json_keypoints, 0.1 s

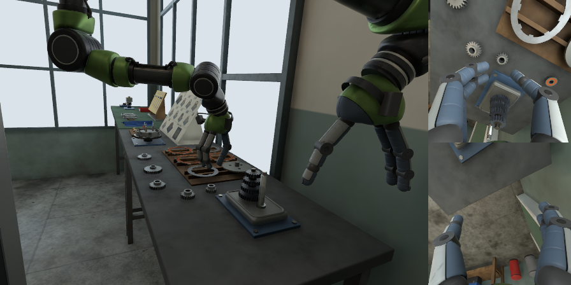R 636 -135 189, 0 0 -100, 100 0 0, 126, tips 0 -75 146, 12 74 147, -12 74 147. L 444 203 94, -8 -7 -99, 74 66 -10, 37, tips 0 27 145, 12 -27 147, -12 -27 147. Base. Camera 387 -473 319, 8 97 -24, 100 -7 6
{"right": {"points": [636.3, -134.6, 308.6, 563.0, -134.7, 188.8, 709.1, -134.7, 188.4], "thumb": [0.0, -74.8, 145.6], "index": [11.5, 73.6, 146.7], "middle": [-11.5, 73.6, 146.7]}, "left": {"points": [452.6, 210.9, 213.3, 464.6, 221.6, 91.0, 422.5, 183.8, 96.8], "thumb": [0.0, 27.5, 145.4], "index": [11.5, -26.6, 146.8], "middle": [-11.5, -26.6, 146.8]}, "base": [0.0, 0.0, 0.000]}

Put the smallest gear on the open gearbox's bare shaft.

{"right": {"points": [636.7, -134.7, 308.3, 563.3, -134.8, 188.6, 709.4, -134.7, 188.1]}, "left": {"points": [451.4, 211.7, 186.5, 463.4, 222.6, 64.2, 421.3, 184.4, 70.1], "thumb": [0.0, 28.0, 145.9], "index": [11.5, -26.7, 146.9], "middle": [-11.5, -26.7, 146.9]}, "base": [0.1, 0.0, 0.000]}
